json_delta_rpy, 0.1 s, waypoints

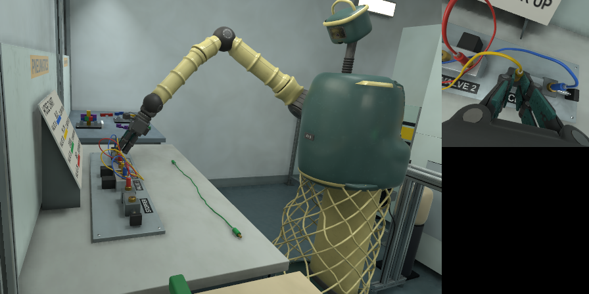R 946 -308 92, 52 -1 -85, -2 -100 0, 14. Camera 1125 1015 448, -43 -87 -24, -90 42 10

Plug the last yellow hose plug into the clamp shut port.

{"arm": {"position": {"x": -0.3, "y": 0.3, "z": -10.3}, "rotation": {"roll": -0.3, "pitch": 0.6, "yaw": 0.3}, "grip": 0.00}}
